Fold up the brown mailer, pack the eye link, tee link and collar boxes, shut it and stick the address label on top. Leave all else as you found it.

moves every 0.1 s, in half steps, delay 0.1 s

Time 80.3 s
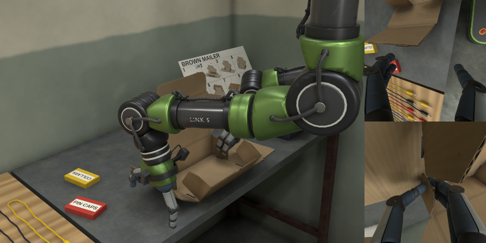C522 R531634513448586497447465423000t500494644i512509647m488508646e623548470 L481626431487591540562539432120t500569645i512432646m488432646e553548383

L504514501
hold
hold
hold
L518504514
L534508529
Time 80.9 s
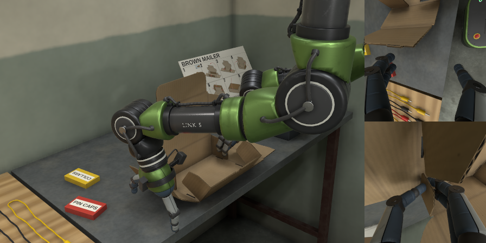C522 R531634513448586497447465423000t500494644i512509647m488508646e623548470 L482627432489591540563538432120t500569645i512432646m488432646e552548384

L544498539500498498500
L545482541501496498500
L543468541
Rt500504500m500490496 L543464541502496500500
L543466541502498500500
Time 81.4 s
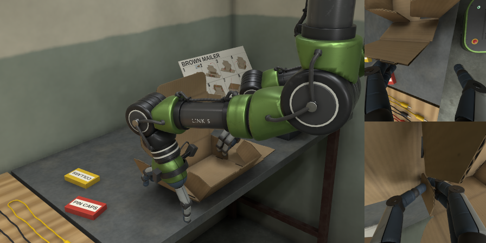C522 R531634513448586497447465423000t500494644i512509647m488508646e623548470 L490625440489591540565537433120t500569645i512432646m488432646e555548382

L545470541501498498500
L546478544503498497500
L548488546503498497500
L550496545505498497500
L550504545505498495500
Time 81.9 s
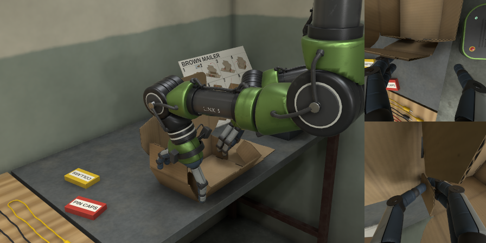C522 R531634513448586497447465423000t500494644i512510647m488508646e623548470 L499620449489591541566537435120t500569645i512432646m488432646e556548380

L548510546507496494500
L543516543506494492500
L532514529
L516508515503498497500i500502501
hold
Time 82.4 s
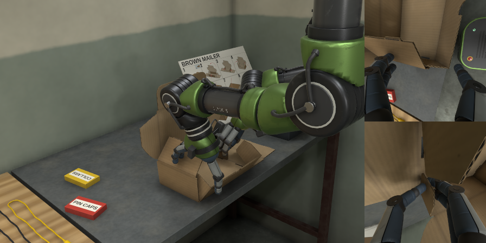C522 R531634513448586497447465423000t500494644i512510647m488508646e623548470 L508622458491589544570537439121t500569645i512430646m488432646e556548380

Li500503501
hold
Lt500495500i500506501m500505500
L495502505500500502500t500487500i500513500m500512500
L490502511503500503500
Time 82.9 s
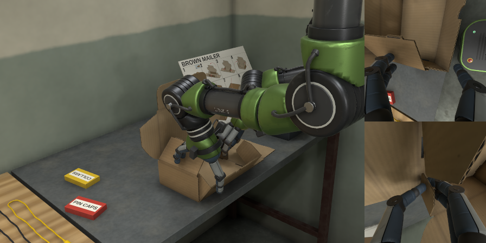C522 R531634513448586497447465423000t500494644i512510647m488508646e623548470 L508622459490589545570539440106t500561646i512436646m488440647e556548380

L485502516503500505500t500498501i500504501m500502501
L485500516505502505500t500496501i500504502m500502501
L483500516505502505500t500491502i500507503m500506502
L483500516505502505500t500487501i500510502m500509501
L483500516503500505500t500488501i500511501m500509501
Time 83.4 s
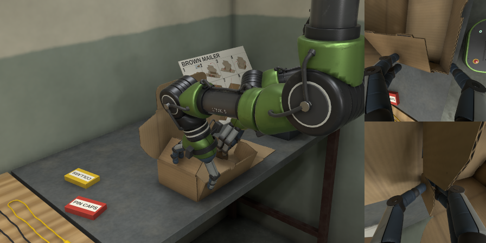C522 R531634513448586497447465423000t500494644i512510647m488508646e623548470 L505622461488586549568543441091t500553647i512443648m488446648e555548381

L486502518501504506500t500490500i500510500m500508500
L493510522489518507500t500492499i500509499m500507499
L504518526475534506500t500496499
L510524526466540504500t500498499m500503499
L514526523468536504500t500497499i500505499m500504499
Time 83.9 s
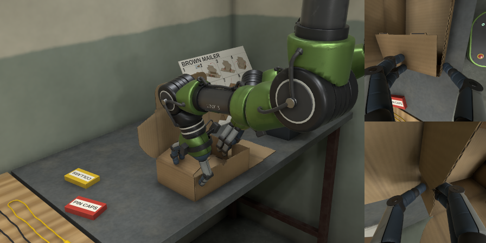C522 R531634513448586497446465423000t500494645i512510647m488508646e623548470 L503623465490590542557540428076t500545646i512453647m488452647e549548388

L512532518471528501500t500498499m500505500
L510532514475520500500t500499500i500501500
L506528509478514501500t500501500i500499500m500504500
L506522507482512502500i500498500
L505522503486508501500m500502500
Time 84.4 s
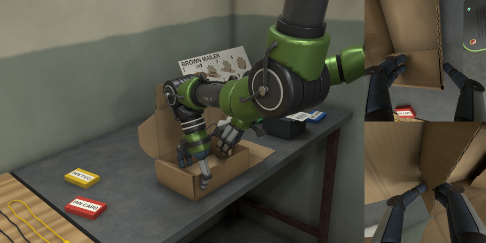C522 R531635514448586497447465423000t500494645i512510647m488508646e623548470 L506629468494596526543526414075t500546645i512454647m488453646e544547397

L502522501487506497500t500499500i500501500m500504501
L500522500488500495500i500501500
L496520501488496493500
L494518499489490490500m500503500
L491514498489488488500m500502500
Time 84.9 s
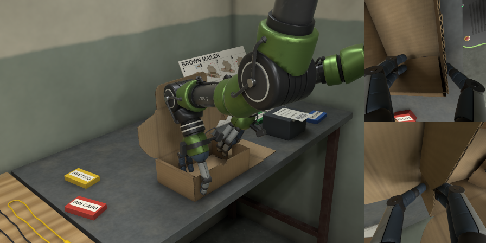C522 R531635514448586497447465423000t500494645i512510647m488508646e623548470 L505633469497598519545518412074t500546645i512455647m488455647e540545404

L493508498492490492500
hold
hold
hold
L505500488502502500500t500499500
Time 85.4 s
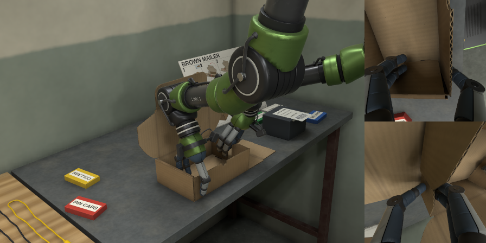C522 R531635514448586497447465423000t500494645i512509647m488508646e623548470 L505634468500599515549513414074t500546645i512455647m488455647e538544407

L510498481502506500500t500501500i500499500m500501500
L503498477499522504500t500502500i500498500m500499500
L491498482495538512500t500504500i500497500m500498500
L480500486493552520500
L479500491493554522500
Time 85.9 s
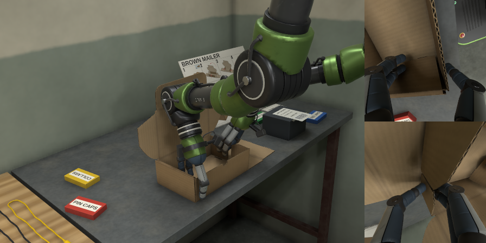C522 R531635513448586497447465423000t500494645i512509646m488509647e623548470 L504634465498599514531514406079t500548645i512453647m488451647e540545404

Ri500488494m500489494 L484500494496540517500
hold
hold
Lm500502500
L500500500500500500500
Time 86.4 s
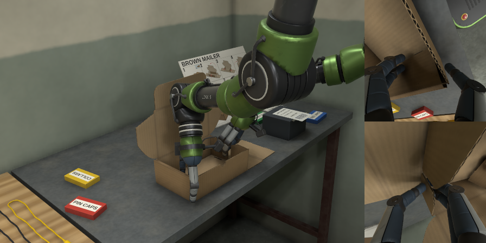C522 R531635513448586497447465423000t500494645i512509646m488509646e623548470 L502634464493599513513514402080t500549645i512452647m488451646e542545404

L498500499500502500500t500496500i500504500m500501500
L492500500500512502500t500495500i500505500
L486500501501522506500t500495500i500505500m500500501
L483500504504530507500t500495500i500505500m500500501
L481502507504532507500t500495500i500505500
L479502507503534505500t500495500i500505500m500499500
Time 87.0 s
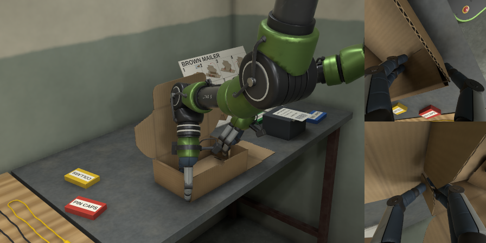C522 R531635513448586497447465423000t500494645i512509646m488509646e623548470 L499634465492598516497516401070t500542645i512459647m488450647e542545403

L480502509505534505500t500495500i500505500
L482500511505534505500t500495500i500505500
L482500511505534503500t500495500i500505500m500499500
L484500510505534503500t500495500i500505500
L482500511504536501500t500495500i500499500
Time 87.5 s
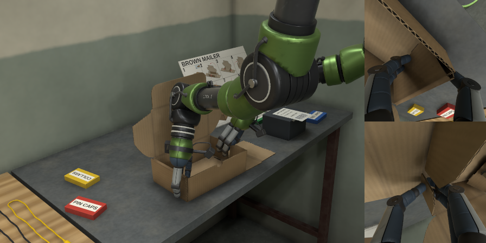C522 R531635513448586497447465423000t500494645i512509646m488509646e623548470 L494635468495597522469519407060t500534645i512465647m488449647e542546402

L484500512504536501500t500495500i500499500
L484500512504536501500t500495500
L487500513504534501500t500495500
L488500511504534499500t500495500
L488500511503534497500t500495500
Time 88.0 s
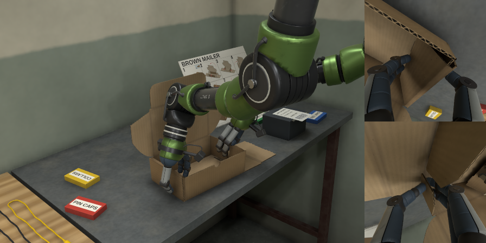C522 R531635513448586497447465423000t500494645i512509646m488509646e623548470 L492635471500597525448521417054t500528646i512463647m488449647e541546402

L486500510503536497500t500495500
L486500510503536497500t500496499i500504500m500503500
L488500509501534498500t500486495i500513498m500512500
L490500509501524496500t500478491i500522496m500520499
L494498508499514494500t500476489i500523494m500521498
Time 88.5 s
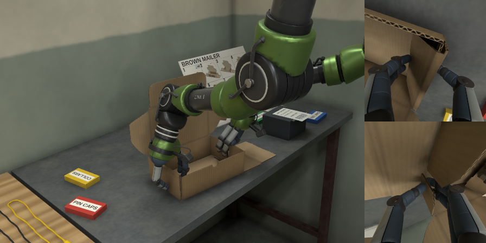C522 R531635513448586497447465423000t500493645i512510647m488508646e623548470 L489635473510596525429525434030t500515642i512473645m488463647e540545403

L496498509498506492500t500479491i500521495m500519497
L498496509498502492500t500481494i500519495m500515497
L500496508498502492500t500482494i500521494
Rt500505498i500487494m500491496 L500496508498502492500t500481493i500522493
L500500508i500522492m500510497
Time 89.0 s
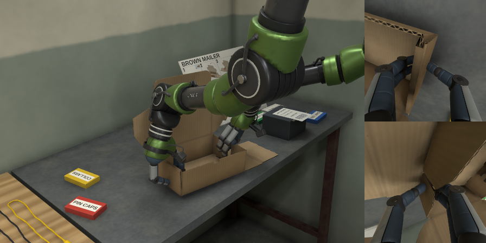C522 R531635514449586497446465423000t500493645i512511647m488507645e623548470 L488635474515596523429527435017t500509642i512477646m488473645e537544406

L501502506
Rm500493497 L503506503t500481492i500523492m500511497
L504506501
L504506501
L505506503t500480490i500521492m500510497
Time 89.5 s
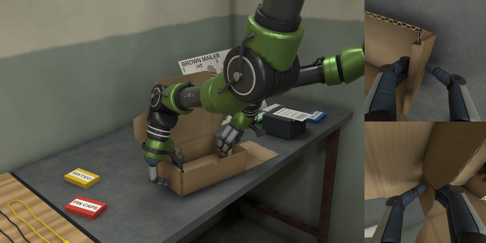C522 R531635514449586497446465423000t500493644i512511647m488506645e623548470 L488636474517596522429527435009t500506642i512482645m488477644e536543408

L503506503
L503506503500500500500
Lt500480490i500519493m500508497
hold
hold
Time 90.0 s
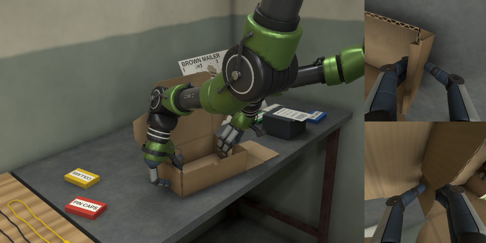C522 R531635514449586497446465423000t500492644i512511648m488506645e623548470 L487637474517596522429527435004t500504642i512485645m488480644e535543408

Li500519492m500509497
hold
Rt500505499i500489495m500496498
Rt500502500i500496499m500498500
Rt500499500i500501500m500501500
Rt500497500i500502500m500502500
Rt500496500i500502499m500503499
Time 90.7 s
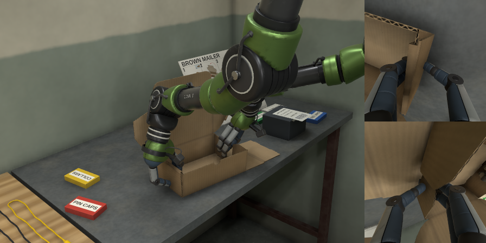C522 R531635513449586497446465423002t500492644i512514649m488508646e623548470 L487637474517596522429527435004t500503642i512485645m488479644e535543408

Rt500495501i500503499m500504500
Rt500486500i500510498m500513500 Lt500483491i500520491
Rt500476500i500516498m500520501
Rt500482500i500513499
Rt500491500
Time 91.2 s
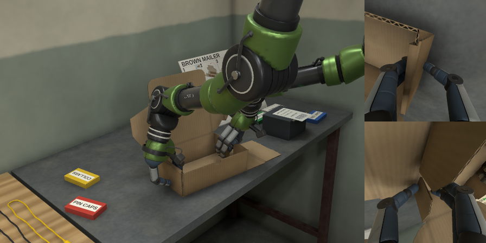C522 R531635513449586497446465423039t500470645i512527646m488525646e623548470 L488637475517596522429527435004t500503643i512485645m488479644e535543408

hold
Rm500502500
R501496498
R501478498
R501458498
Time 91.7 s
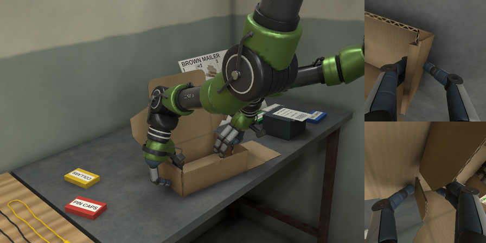C522 R531635513449586497446465423044t500469645i512530646m488530646e623548470 L488637475517596522429527435004t500503643i512484645m488479644e535543408

R502442500
R502436500
R501436498
R499438496496504501500
R499448488483518508500
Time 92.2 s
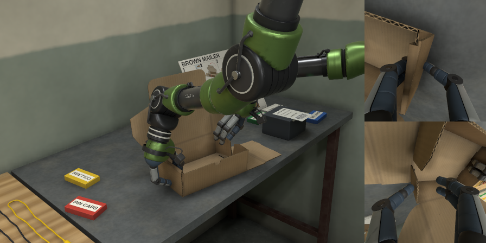C522 R531620513449586496446464424044t500469645i512530646m488530646e627547468 L488637475517596522429527435004t500503643i512484645m488479644e535543408

R501458477467538518500
R495470464455550525500
R489476455449554527500 Lt500484492i500521491m500511497
R481480449446554525500
R476482444444552524500
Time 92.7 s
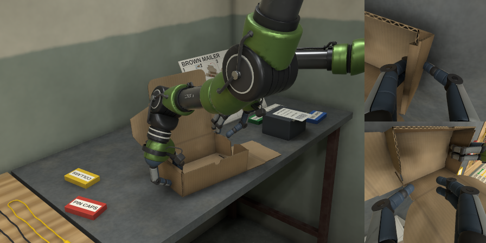C522 R529615506434575492434437459044t500469645i512530646m488530646e631547466 L488637475517596522429527435004t500503643i512484645m488479644e535543408

R471486441442550524500
R468490438440548523500
R470492435437548519500
R469494433434546518500
R471496433433544514500
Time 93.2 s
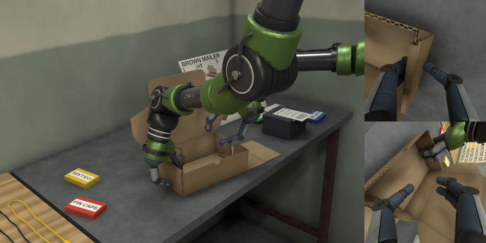C522 R521612491419557489442422522044t500469645i512530646m488530646e632547465 L488637475517596522429527435004t500503643i512484645m488479644e535543408

R473498432433542512500
R473498432432542508500
R476498434430540507500
R476498436429540505500
R477498438429538505500 Li500522490m500511496
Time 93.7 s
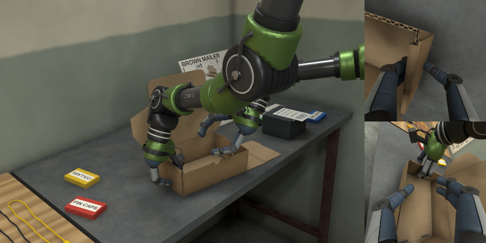C522 R516611479413548489458441569044t500469645i512530646m488530646e633547466 L488637475517596522429527435004t500503643i512484645m488479644e535543408

R477496440429536503500
R478496444428536501500
R477496448428534499500
R478496452428536499500
R478498458427536497500
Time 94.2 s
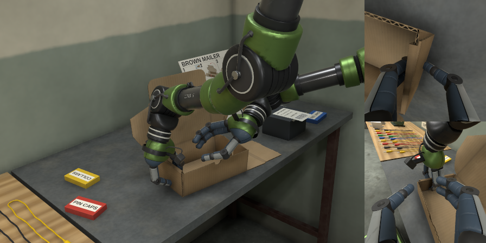C522 R511611467410543489482486597044t500469645i512530646m488530646e632547468 L488637475517596522429527435004t500503643i512484645m488479644e535543408

R477502464429536495500
R478510470428536493500
R480514476434536489500
R488512484453526491500
R494506493 Lt500485493
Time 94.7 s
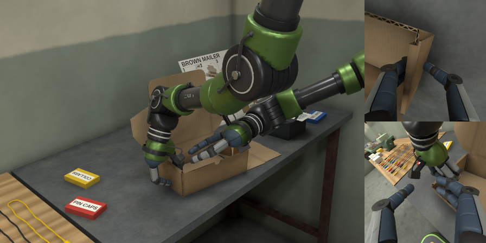C522 R506613461411544492509535593044t500469645i512530646m488530646e629547470 L488637475517596522429527435004t500503643i512484645m488479644e535543408

hold
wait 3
R501498498
R503496497
hold
R503496497
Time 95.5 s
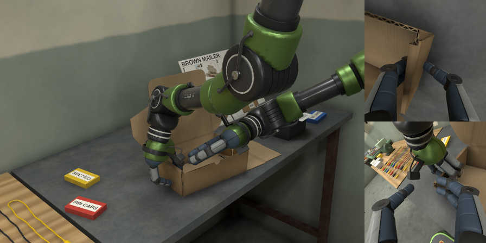C522 R506613461411544492510538592044t500469645i512530646m488530646e629547470 L488637474517596522429527435004t500503643i512484645m488479644e535543408

hold
hold
hold
R480502503 Lt500488494i500520491m500510496
R458504506500502502500 Lt500492497i500516493m500506498
R439506511 Lt500494497i500514494m500504498
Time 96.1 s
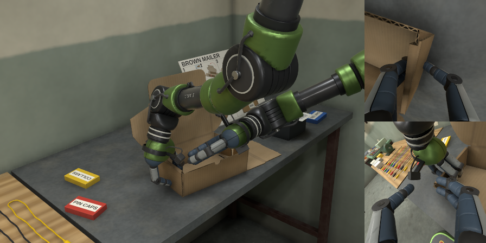C522 R502613461411544492510538592045t500468645i512530646m488530646e626548470 L488637475517596522429527435005t500503644i512484645m488479644e535543408

R439510511500502500500 Lt500495498i500512495m500502499
R451510512t500501501 Lt500496498i500511495m500501499
R467510510t500502501 Li500511496m500501500
R487512505t500504500 Lt500497499i500510496m500500499
R497512503t500506500
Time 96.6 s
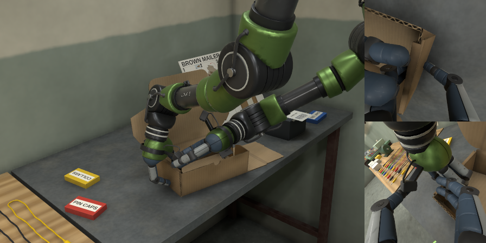C522 R495616462410544492510538592048t500465646i512530646m488529646e617548472 L487637475519596520429527435006t500504644i512484645m488477644e534542410

R499512502 Li500509497
R499516502t500507500m500501501 Lt500497499
R499518502t500508499m500502501 Lt500498499i500508497
R500520500 Lm500500501
R500520500t500508499i500501501m500505502 Li500507497
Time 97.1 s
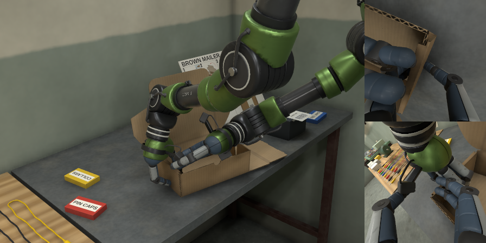C522 R495617463410543493510536593043t500467646i512529646m488526645e615548472 L487637475518596520429527435007t500505644i512485646m488476644e534542411

R502524500m500507502 Lt500496499i500509497m500502500
R502526500i500502501m500508503 Lm500500501
R504528499m500510503
Rt500506499i500503501m500511503
Ri500504501m500513504
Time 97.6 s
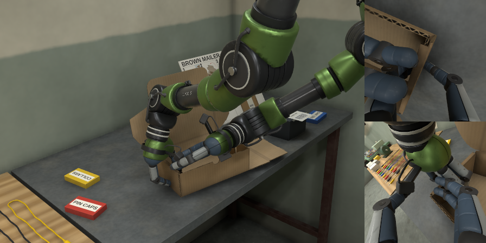C522 R495617463409542494511535593039t500469646i512528646m488524645e615548472 L487637475518596520430527434007t500504644i512485646m488476646e534542411

Rm500514504
Ri500505501m500515504
Rt500505499m500517504
Ri500506501m500518504
Rm500519504
R504524499t500504499i500506501m500520504 Lt500494498i500511495m500502499
R504514499i500506501m500521504 Lt500486493i500517492m500508497
R504504501t500503500m500522504 Lt500481490i500521490m500513496
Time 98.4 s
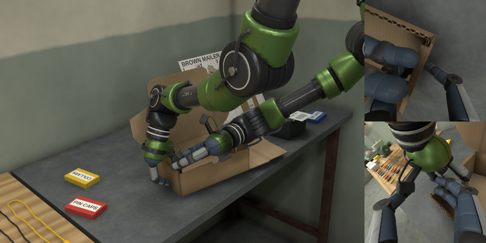C522 R495617462409542495511535593039t500471645i512529647m488525646e615548472 L487637475518596520430527434006t500504644i512485646m488477645e534542411

R502494501i500506501m500523503 Lt500481489i500522489
R502486501t500502500m500523503 Lt500480489i500523489m500512496
R500482502t500501500m500523502
R503478503m500522501 Lt500481490m500513496
R521480501t500499500i500502500 Li500524488
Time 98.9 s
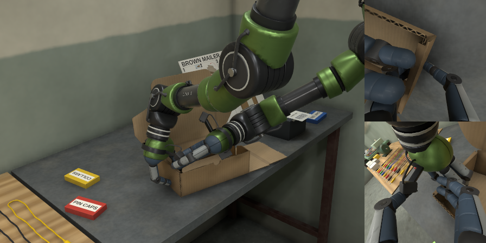C522 R496616462411544493511536592045t500472646i512533647m488535648e618548472 L487637475517597519430526434004t500502644i512485647m488477645e534542411

R543480498i500501500m500513500
R560484494t500500499i500500499m500496499
R566486492i500497499m500485498 L502504493509500502500
R548490495498492500500i500496499m500483498 L497502488508494500500
R525496494498484500500 L490500484506486501500
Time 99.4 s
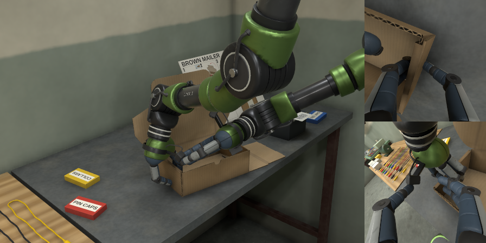C522 R505613461411544493511537592049t500469645i512533647m488538647e629547470 L488637474517597520430526434004t500502644i512484647m488477645e535543409

R503498495498478500500t500499500 L487500481504480501500
R495500497500476500500 L485500481504476499500
R496500499500476500500 L487500481502476500500
R498500500500476500500 L489500480502476500500t500485492i500523488m500512496
R500500500 L494500485500484500500
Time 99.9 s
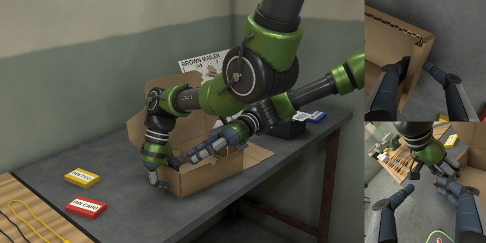C522 R506613460413544479496538592044t500469645i512530646m488531646e623548470 L485637471513596525441528424004t500502644i512484647m488477645e535544406

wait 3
Lt500489495i500518492m500509497
Lt500496498i500506498m500503499
Lt500501500i500499500m500499500
Lt500502500i500498500m500498500
Lt500503500i500497500m500497500
Lt500504500i500497500m500496500
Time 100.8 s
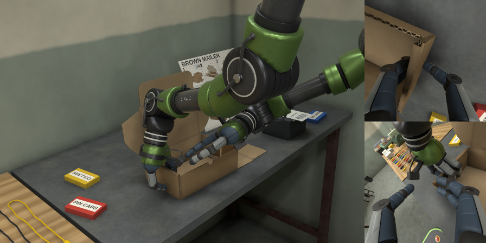C522 R506613460414544474492538592044t500469645i512530646m488531646e622548471 L484637469512596525445528421009t500504644i512481647m488474645e535544406

Lt500524501i500488500m500488501
Lt500526501i500486499m500485501
Li500491500m500490501
Lt500509500i500497500m500497500
Li500501500m500503500
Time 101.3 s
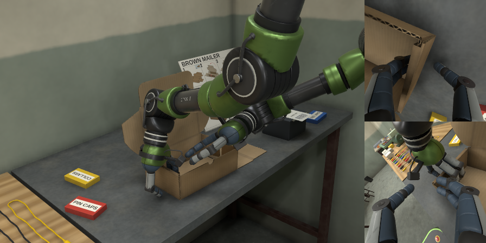C522 R506613460414544474492538592044t500469645i512530646m488531646e622548471 L484637469512596525445528421047t500529645i512469647m488461647e535544406

Lt500502501m500505500
Lm500507500
Lt500502501m500507500
Lt500503500
hold
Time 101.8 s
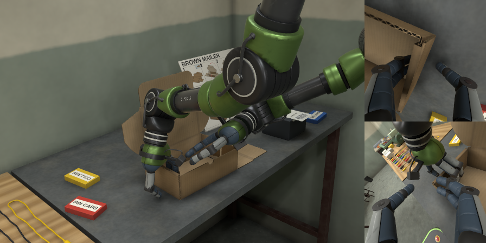C522 R506613460414544474492538592044t500469645i512530646m488531646e622548471 L484637469512596525445527421044t500530645i512470647m488469647e535544406

R502498501504498501500 L500494498
R511494522524488506500 L500466498
R523490544546478513500 L500432500
R532490564564472517500 L502408500t500499500
R539492575572468516500 L502400501
R540496581573468513500 L495414512502504501500
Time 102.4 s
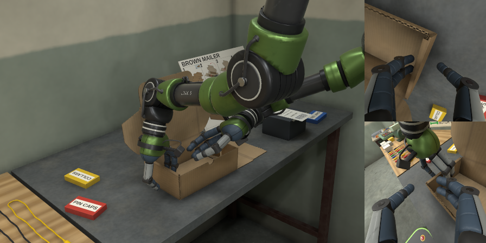C522 R510611470414544476476506597044t500469645i512530646m488531646e624548469 L484624469512596525445527421045t500532645i512470647m488470647e538545402

R541498585573468511500 L485430524503508503500
R542500587572468509500 L488450534505510503500
R542500589574466507500 L497464540505512503500
R542498589573464505500 L514478542504512501500
R544496586571460503500 L527492543504512501500
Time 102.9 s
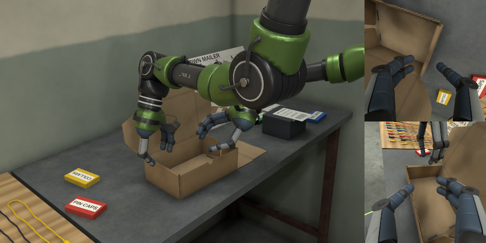C522 R518611487415549479457460581044t500469645i512530646m488531646e625548468 L482614475511596527440528425045t500532645i512470647m488470647e537544404

R545496584568458500500 L538506544504512499500
R546496581567456498500 L544518547504514499500
R548498581567452496500 L549530548504514499500
R550504578564450493500 L553542549504514499500
R552510578561446489500 L550550545503514497500
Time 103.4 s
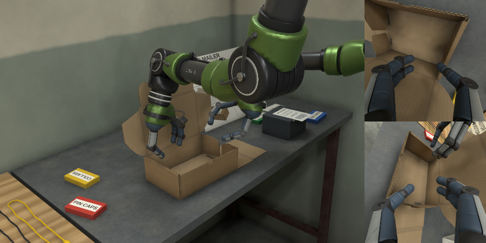C522 R528611505422559479438430534044t500469645i512530646m488531646e624548467 L491616486514595528433530432045t500532645i512470647m488470647e538543409

R554518578558446486500 L546556538501514498500
R556530579553444481500 L538558528501514498500
R559544580550442478500 L533556519501512498500
R560558584547440474500 L521538509
R561568584544438471500
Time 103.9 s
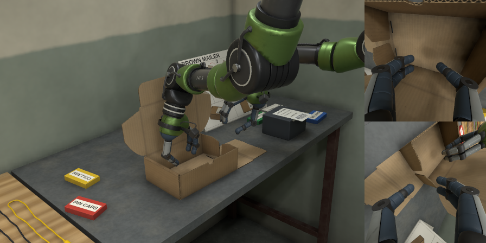C522 R540618522439576477427435477044t500469645i512530646m488531646e620548471 L499629493519594527427532440045t500532645i512470647m488470647e537541415

R558570579539442472500 L502504500500502500500
R551566566531450474500
R533546543520466483500 L500498498
hold
hold
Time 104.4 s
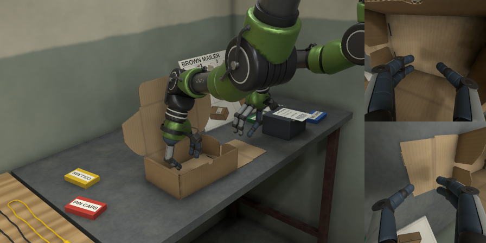C522 R551631537462590478434457439044t500469645i512530646m488531646e615548477 L500630493520594527426532441045t500532645i512470647m488470647e537541415

hold
L501498498
hold
hold
R500500498
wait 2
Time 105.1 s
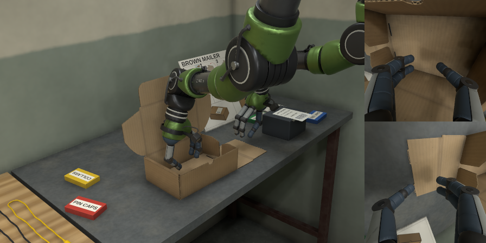C522 R551632537463590478434458438044t500469645i512530646m488531646e615548476 L500630493520594527426532441045t500532645i512470647m488470647e537541415

hold
R499514496 L501516498
R497528495 L500534498
R496532493 L500542498
R495520495 L500538498
R492508492 L500522498
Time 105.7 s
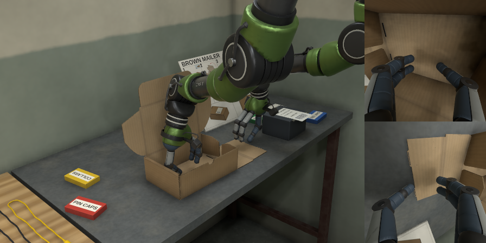C522 R550636536463590478434458438044t500469645i512530646m488531646e614547478 L500636494520594527426532441044t500531645i512470647m488470647e536540418

R489502488 L501510498
R486502485t500500501
R487502487 Lt500503501
R489502488
R491500490 Lt500504502
